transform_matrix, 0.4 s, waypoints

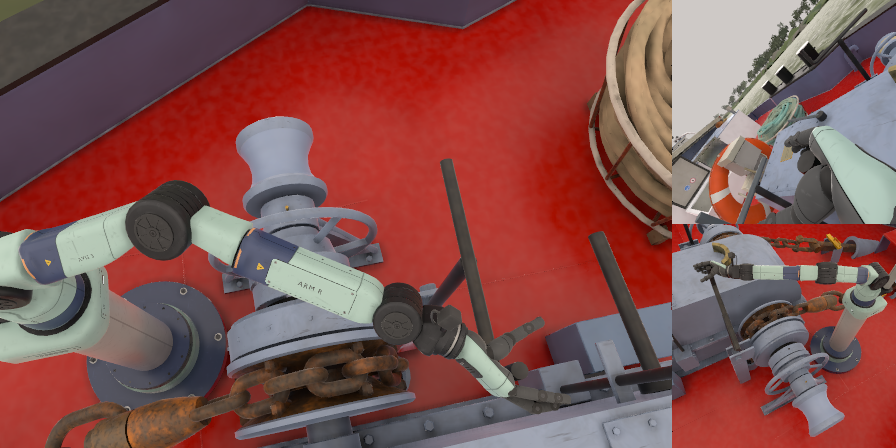R 894 -348 1064, 99 2 -12, 0 -100 -9, 96, tips 16 -8 123, 21 106 124, 4 106 125, -13 107 122, -28 101 104. Camera 562 -376 1865, 7 36 -93, 98 -20 0
matrix: 0.125 0.005 0.992 0.894 -0.093 -0.996 0.016 -0.348 0.988 -0.094 -0.124 1.064; gripper: 0.096; thumb: 0.016 -0.008 0.123; index: 0.021 0.106 0.124; middle: 0.004 0.106 0.125; ring: -0.013 0.107 0.122; little: -0.028 0.101 0.104

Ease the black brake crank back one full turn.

matrix: 0.199 -0.068 0.978 0.840 -0.162 -0.986 -0.035 -0.330 0.966 -0.152 -0.208 1.070; thumb: 0.017 -0.012 0.123; index: 0.021 0.105 0.124; ring: -0.013 0.106 0.122; little: -0.028 0.103 0.103
